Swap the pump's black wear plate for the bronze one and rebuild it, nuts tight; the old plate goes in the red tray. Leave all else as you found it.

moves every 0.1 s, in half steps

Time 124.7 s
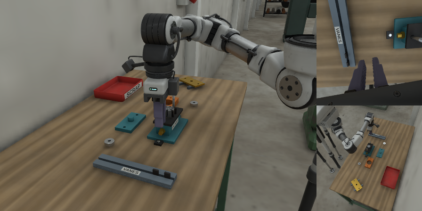C526 R499581395500600500519500598015e540537472

R536474606500470500500e619478553
R535474608500472500500e623478544
R535474608500472500500e619486533
R533478607501470498500e610500527
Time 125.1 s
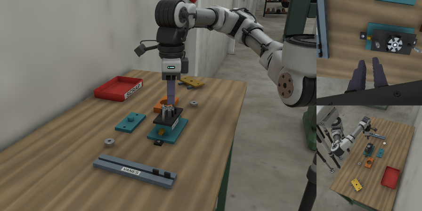C526 R505576414500600499502501600015e565533481

R534484605503468499500e610498518
R529512587503474499500e590510514
R518552554e556526512
R506576525500496500500
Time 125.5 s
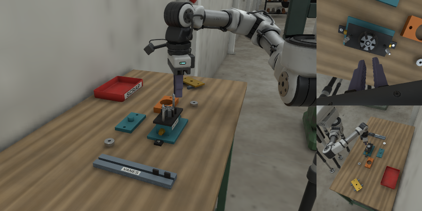C526 R511578431500600500485500599015e583536484

R500570509
R499552502
R501538498
R499526497
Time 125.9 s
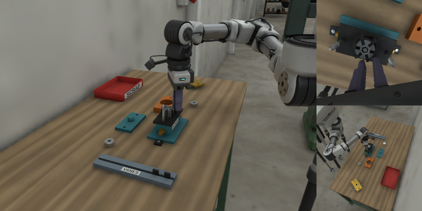C526 R511591432500600500485500599015e584542486

R500512500
hold
R500500500
R500500500500500500485
hold
R500500500
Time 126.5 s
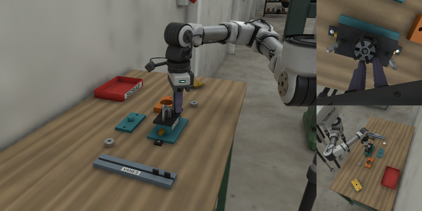C526 R511592432500600500485500599015e584543486

hold
hold
hold
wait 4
R500484500
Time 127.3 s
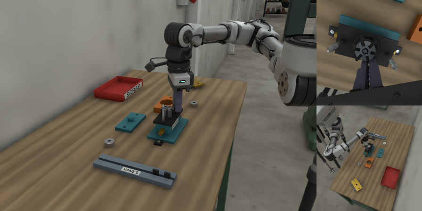C526 R511592432500600500485500599004e584543486

R500466500
R499444497
R497430488
R486428463500508500500
